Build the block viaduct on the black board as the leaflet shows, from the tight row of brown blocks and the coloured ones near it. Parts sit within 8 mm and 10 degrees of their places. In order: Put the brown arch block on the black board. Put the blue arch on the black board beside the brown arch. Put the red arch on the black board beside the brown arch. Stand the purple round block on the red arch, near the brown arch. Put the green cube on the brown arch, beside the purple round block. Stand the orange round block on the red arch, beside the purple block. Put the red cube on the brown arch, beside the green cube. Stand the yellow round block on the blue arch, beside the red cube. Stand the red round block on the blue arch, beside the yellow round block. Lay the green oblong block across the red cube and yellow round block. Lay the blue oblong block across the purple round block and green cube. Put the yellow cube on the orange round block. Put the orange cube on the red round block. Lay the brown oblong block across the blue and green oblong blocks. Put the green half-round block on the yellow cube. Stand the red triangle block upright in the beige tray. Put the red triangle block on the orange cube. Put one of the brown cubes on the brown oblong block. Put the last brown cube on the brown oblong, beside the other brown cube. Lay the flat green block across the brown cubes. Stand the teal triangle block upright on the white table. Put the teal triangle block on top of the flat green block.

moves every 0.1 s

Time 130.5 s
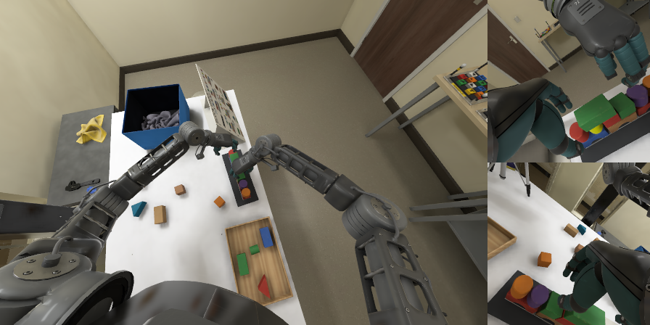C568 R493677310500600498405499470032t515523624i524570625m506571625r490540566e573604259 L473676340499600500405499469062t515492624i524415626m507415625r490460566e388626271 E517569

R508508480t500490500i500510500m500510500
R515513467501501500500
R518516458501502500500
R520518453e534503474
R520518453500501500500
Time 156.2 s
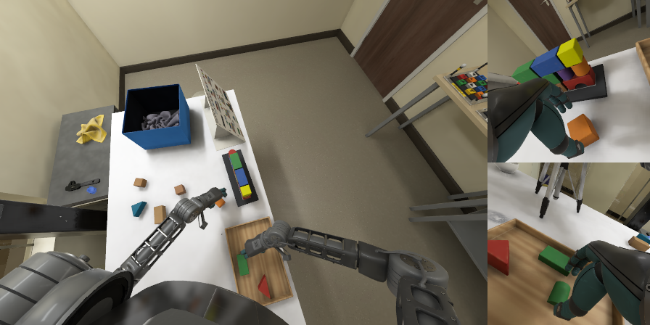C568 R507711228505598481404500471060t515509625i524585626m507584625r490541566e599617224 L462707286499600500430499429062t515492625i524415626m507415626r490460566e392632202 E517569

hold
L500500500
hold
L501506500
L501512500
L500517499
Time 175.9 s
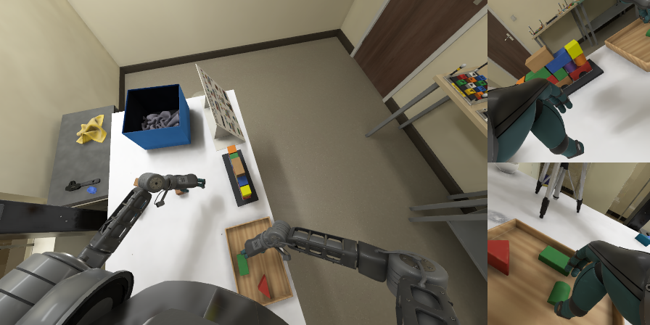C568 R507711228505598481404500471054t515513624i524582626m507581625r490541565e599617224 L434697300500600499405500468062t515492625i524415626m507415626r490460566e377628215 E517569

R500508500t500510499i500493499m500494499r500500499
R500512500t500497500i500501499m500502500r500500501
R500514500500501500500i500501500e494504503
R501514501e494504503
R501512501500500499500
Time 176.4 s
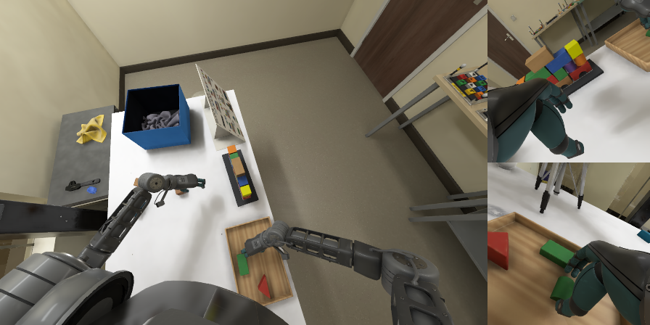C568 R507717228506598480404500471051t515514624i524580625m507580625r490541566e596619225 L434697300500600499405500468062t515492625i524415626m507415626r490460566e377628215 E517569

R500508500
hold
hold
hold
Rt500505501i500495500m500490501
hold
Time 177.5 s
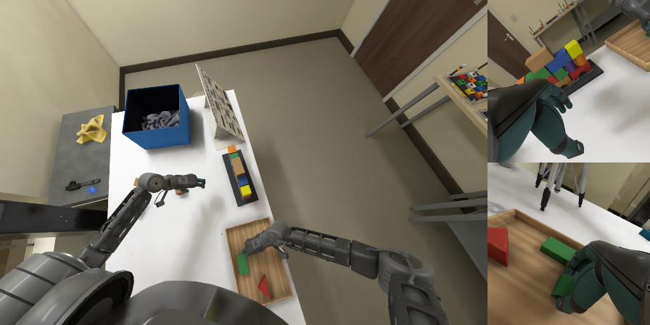C568 R507719228506598480404500471039t515519625i524574625m506573625r490541566e595620225 L434697300500600499405500468062t515492625i524415626m507415626r490460566e377628215 E517569

Rt504543483i498479494m499477491
R501496500t504541484m499478492r500500497
R500486502i498479494m499477491r500500497
R498475510t503536487i498481495m500479492
R497469522t501528491i499486497m500484495r500500497
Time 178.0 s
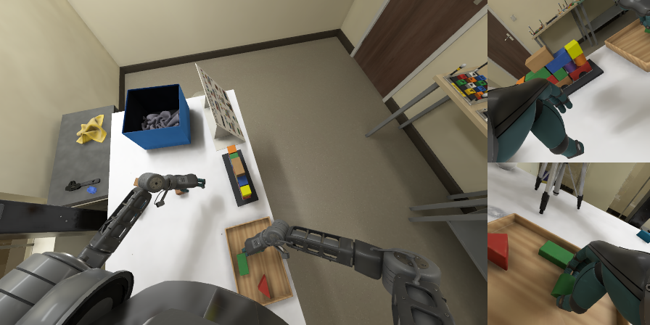C568 R507713229506598481404500471036t516521624i523573625m506572625r490541561e597618226 L434697300500600499405500468062t515492625i524415626m507415626r490460566e377628215 E517569

R496467532t500520495i500490498m500488497
R495469538499500500500t499515497i500493499m500491498r500501497
R494471540t500513497i500494499m500492498r500501497
R494472540t500512498
R494472540t500514497m500491497r500501498
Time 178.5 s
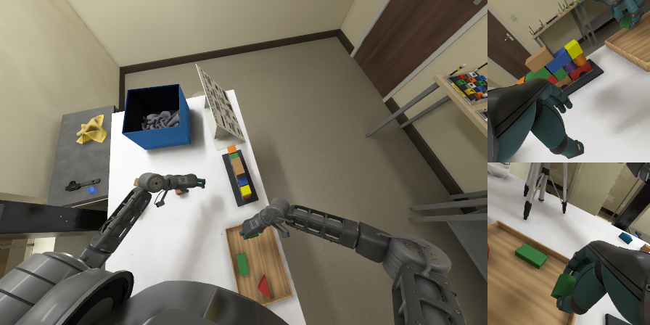C568 R504697249506598480404500471038t515519624i524573625m506572626r490542557e597612235 L434697300500600499405500468062t515492625i524415626m507415626r490460566e377628215 E517569

R494472540t501519496i499491499m500488497e492488522
R494473541t501523495i499490498m499487496r500501499e491487523
R493474542t502525494i499489498m499486496
R494477543500499500500t502524494i499490498m499487496
R494481544t502523495
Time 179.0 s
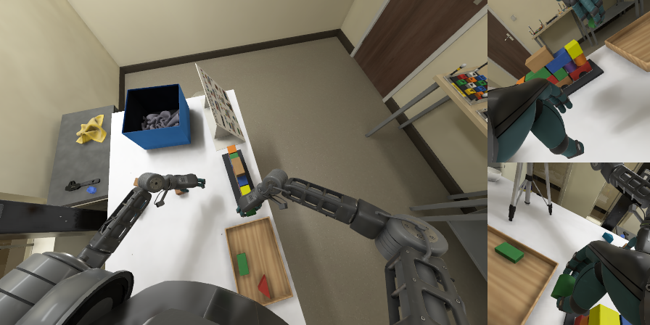C568 R501682272507598480404500471037t515519624i524572625m506572626r490543555e591606247 L434696300500600499405500468062t515492625i524415626m507415626r490460566e377627215 E517569

R493487545t502522495i499491498m500488496
R493494546
R494501538
R496505526t502525494i499490498m499487496
R498506513t502527493i499489497m499486495
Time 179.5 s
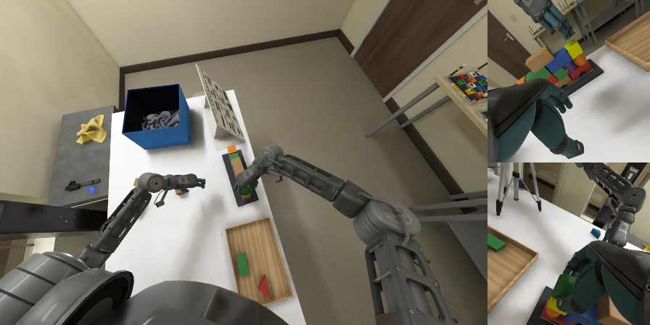C568 R499679293506598480405500470038t515519624i524572625m507572626r490543555e579605256 L434696300500600499405500468062t515492625i524415626m507415626r490460566e377627215 E517569

R500504505t502525494i499490498m499487496
Rt501519496i499492499m500489497
R500500500
hold
Ri499493498
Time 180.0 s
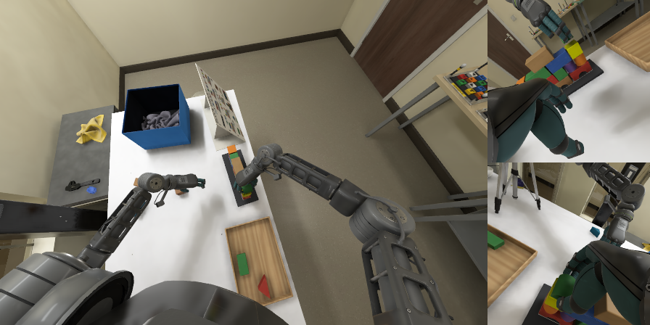C568 R498681295507598480405500470038t515519624i524572626m507572626r490543555e577605257 L434696300500600499405500468062t515492625i524415626m507415626r490460566e377627215 E517569

R500501500t501517496m499490496
R498505499500499500500t501517497m499490497
R495510498t501518497
R495511498500499500500t502522495i499491498m500488496
R499509499t502524494
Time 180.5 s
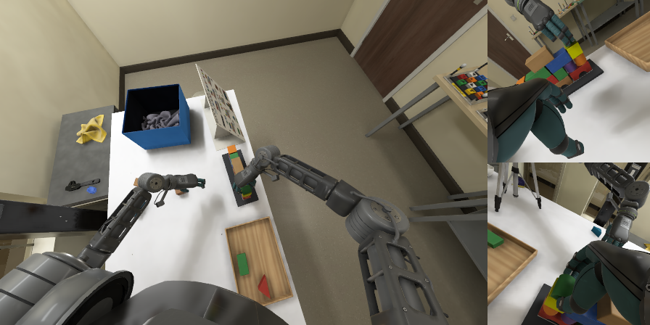C568 R497684295507598480405500469038t515519624i523572625m506572626r490543555e575606257 L434696300500600499405500468062t515492625i524415626m507415626r490460566e377627215 E517569

Rt502523495
R500501500m499488496
hold
hold
Rt501516497i499494499m500491497
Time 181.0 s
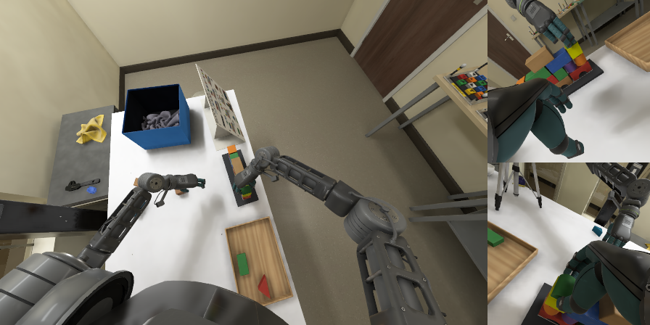C568 R497685295507598480405500469038t515519624i523572625m506572625r490543555e575607257 L434696300500600499405500468062t515492625i524415626m507415626r490460566e377627215 E517569

Rt500506499i500498499m500497499
Rt500499500i500501500m500501500
Rt500497500i500503500m500503500
Rt500495500i500505500m500505500
Rt500492500i500510501m500511500r500498505
Rt500494500i500507500m500508500r500499505
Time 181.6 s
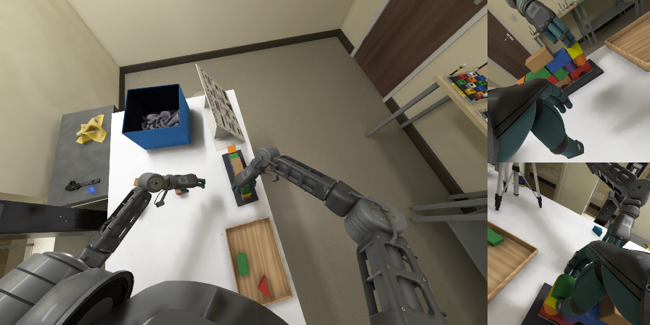C568 R497685295507598480405501469050t515513625i523578625m507578626r490542556e575607257 L434696300500600499405500468062t515492625i524415626m507415626r490460566e377627215 E517569

Rt500497500r500499505
Rr500499506
Rt500501500
R500499500r500499504
R501489497
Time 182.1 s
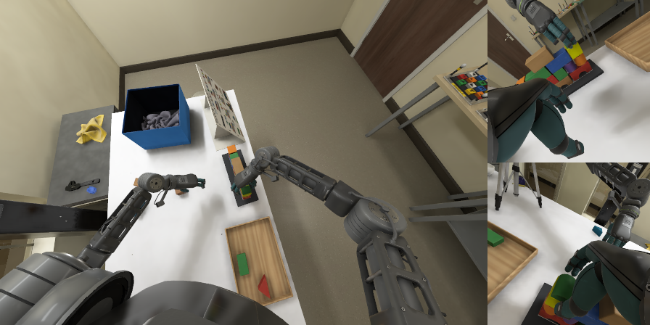C568 R497685294507598480405501469056t515511625i523582625m507583626r490540565e575607257 L434696300500600499405500468062t515492625i524415626m507415626r490460566e377627215 E517569

R502480491
R505482475502500500500
R508490458503500499500
R510498449503501498500
R509505448502501499500
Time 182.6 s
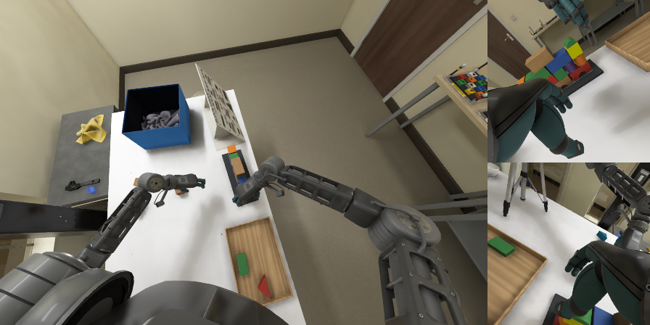C568 R500678278509598484405503469056t515511625i523582625m507583626r490540566e589603250 L434696300500600499405500468062t515492625i524415626m507415626r490460566e377627215 E517569

R509509448503501499500
R509511448504501498500
R509513448504501497500
R509514448504500498500
R509514449503500498500
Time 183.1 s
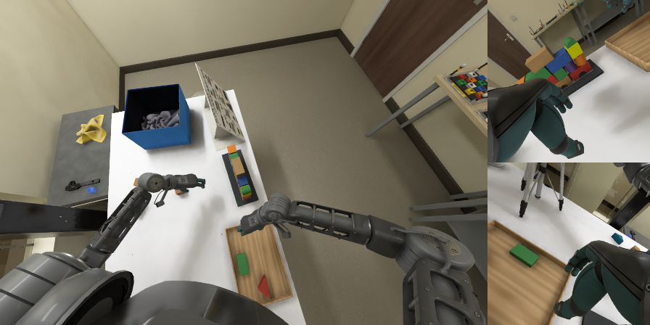C568 R504684252512599490405508471056t515511625i523582625m507583626r490540566e601604237 L434696300500600499405500468062t515492625i524415626m507415626r490460566e377627215 E517569

R510514449503501498500 L500500500
R509514449504501498500e513506473
R509514449504501498500
R509514449503500498500
R510514448503500498500e509513455
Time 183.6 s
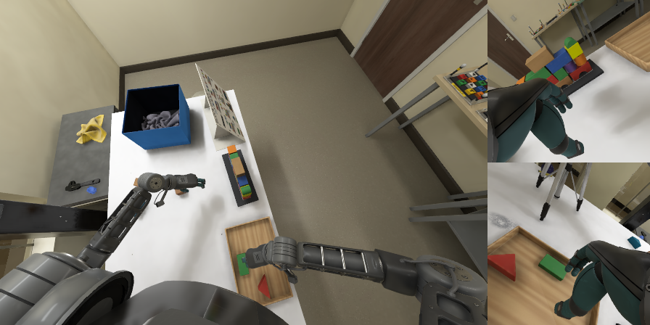C568 R509692221515599497405514473056t515511625i523582625m507583626r490540566e607609221 L434696300500600499405500468062t515492625i524415626m507415626r490460566e377627215 E517569

R510514449504501498500e508513445
R510514449504501498500e506510440
R509514453504500498500e502506440
R508513459503500498500e500502445
R506514471e497501460
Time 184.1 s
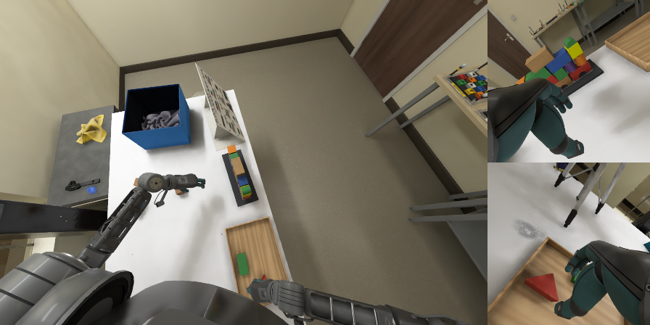C568 R514699196519598503405519476056t515511625i523582625m507583626r490540566e609613190 L434696300500600499405500468062t515492625i524415626m507415626r490460566e377627215 E517569

R503514483501500499500e496502472
R502509494e497502484
hold
hold
hold
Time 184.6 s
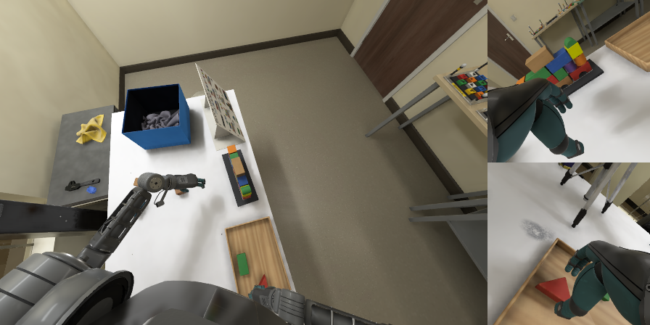C568 R515703191519598504405520476056t515511625i523582625m507583626r490540566e608614182 L434696300500600499405500468062t515492625i524415626m507415626r490460566e377627215 E517569

R499500499
hold
R497502500500501501500e496501489
R497507500500504501500e489503469
R499513497500505500500e487503464
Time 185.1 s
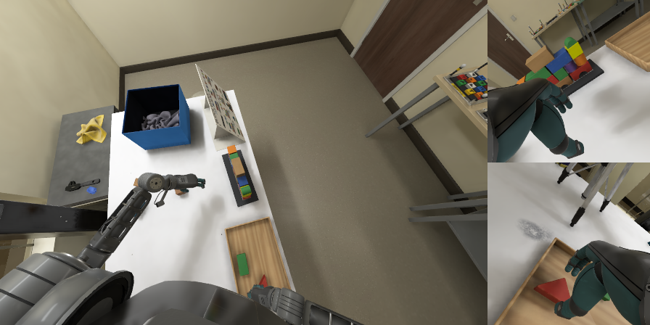C568 R514705191519598503404519480056t515511625i523582625m507583626r490540566e606615176 L434697300500600499405500468062t515492625i524415626m507415626r490460566e377628215 E517569

R501517497e490505480
R501518500
R501516502
R500511500
R500506500
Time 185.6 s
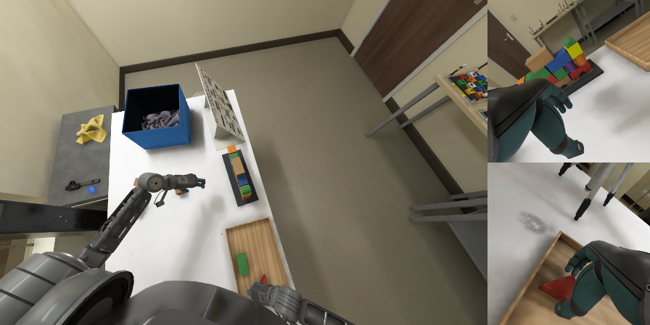C568 R514712191519598504404519481056t515511625i523582625m507583626r490540566e602617171 L434696300500600499405500468062t515492625i524415626m507415626r490460566e377627215 E517569

hold
hold
hold
Rt500510500i500489500m500489500
Rt500512500i500488500m500488500
Rt500511500i500488500m500487500
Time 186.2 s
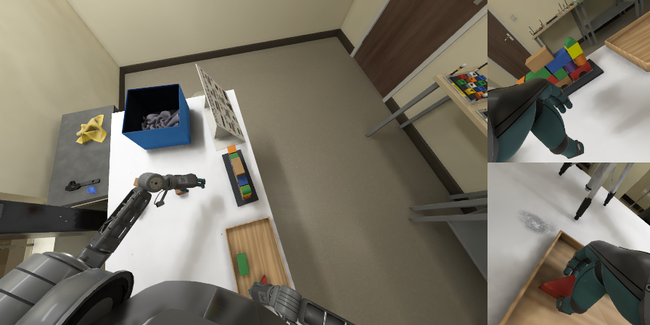C568 R514713191519598504404519481038t515520625i523572625m507573626r490540566e602617171 L434696300500600499405500468062t515492625i524415626m507415626r490460566e377627215 E517569

Rt500504500i500495500m500494500
Rt501505499i500498500m500497499
Rt502523494i499491498m499490496r500501498
Rt504539486i498483495m499482492r500500497
Rt504542482i498479493m499479491
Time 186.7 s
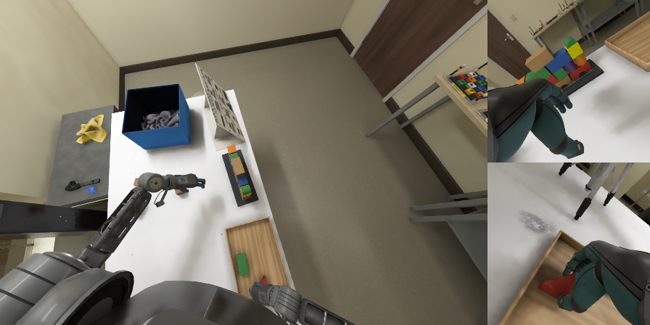C568 R514713191519598504404519481032t515524624i524570625m506571626r490540563e602617171 L434696300500600499405500468062t515492625i524415626m507415626r490460566e377627215 E517569

R500495501t504542482i497478492m500477490r500500497
R500486503t504539484i497479493r500500497
R500481507499498501500t504534487i496480494m500478491
R501485512496494505500t504530489i496483495m500481493r500501497
R501492515493491508500t503525492i496486496m500484494
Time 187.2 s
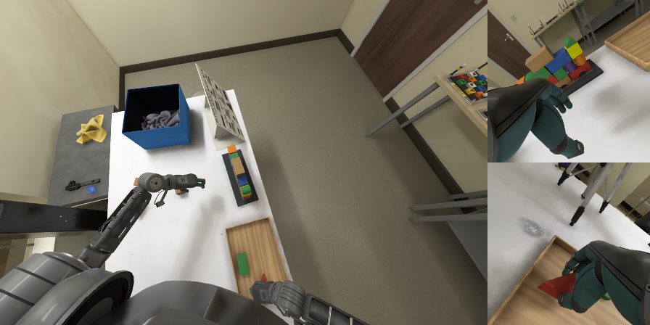C568 R514706195514599501404514474030t515525624i525569625m505571626r490541559e604615174 L434696300500600499405500468062t515492625i524415626m507415626r490460566e377627215 E517569

R501496516492489510500t502520494i497488497m501487495r500501497
R500498515491488511500t502516496i497490498m501489496
R501500517491488511500t502515497i497491498m501490497r500501498
R501500520491488511500t502515497i497490498e498506530
R500500521491487511500t502518495i497489497m501489496r500501499
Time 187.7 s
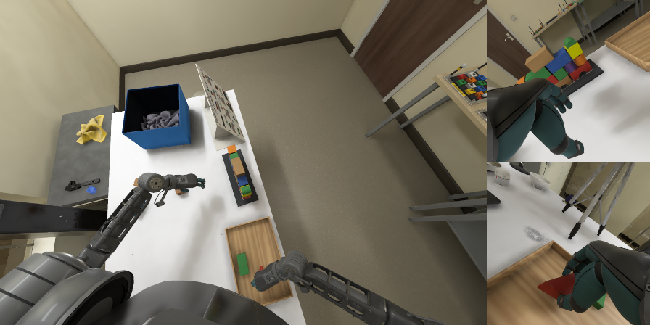C568 R514706202497599488411492455032t515523624i525570625m505570626r490542556e606617188 L434696300500600499405500468062t515492625i524415626m507415626r490460566e377627215 E517569

R500500521491487511500t502521494i497488497m501488496r500501499
R500500520491488511500t502522494
R500500520491488511500t502525493i497486497m501486495
R500500520491488511500i497486496
R499500520491488511500
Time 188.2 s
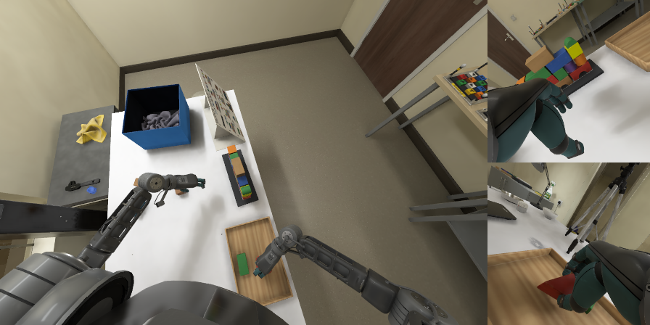C568 R514706214480592468431463438031t515523624i524569625m506570626r490543555e600624201 L434696300500600499405500468062t515492625i524415626m507415626r490460566e377628215 E517569

R499501520491488511500t502524493
R500501520491488511500
R500501518492488511500t502523494i497488497m500487495
R500501515492488510500
R499502511492487510500t501516497i498491498m501491497
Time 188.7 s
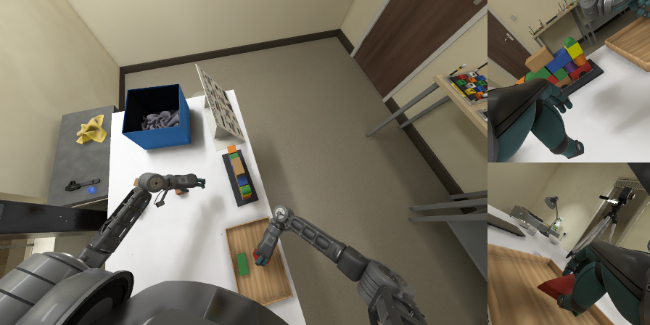C568 R514706223471580448456441433031t515523624i524569625m505570626r490543555e587630215 L434696300500600499405500468062t515492625i524415626m507415626r490460566e377628215 E517569

R499503511493489508500t501514497
R499505513496494504500i498492498m501492497
R500506512m501492497
R501503506500500500500
R500501501
